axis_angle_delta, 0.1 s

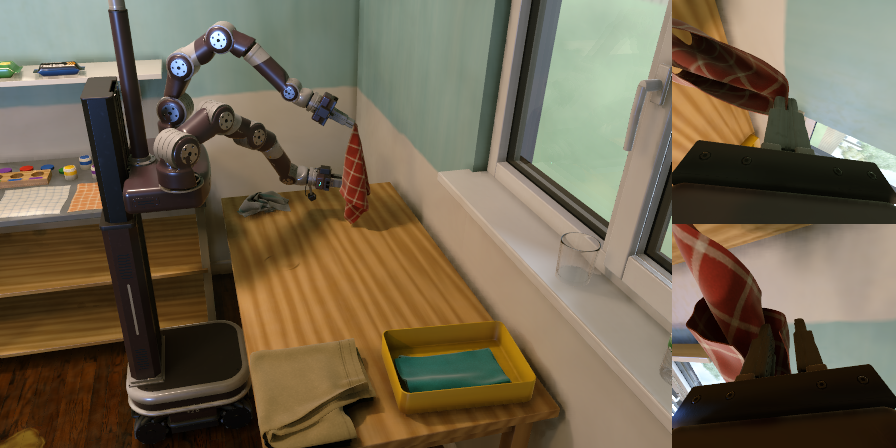R 644 32 149, 95 -27 -12, 27 96 -2, 26. L 626 -14 391, 83 -32 -46, 44 -16 89, 2. Base. Camera 109 -1863 1074, 22 85 -49, 97 -24 1

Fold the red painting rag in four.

right position: 0.0 0.0 0.0; rotation: 0.38 0.05 0.92 0.2
left position: 0.0 0.0 0.0; rotation: 0.96 0.27 -0.03 0.1; gripper: 0.1
base: 0.0 0.0 0.0
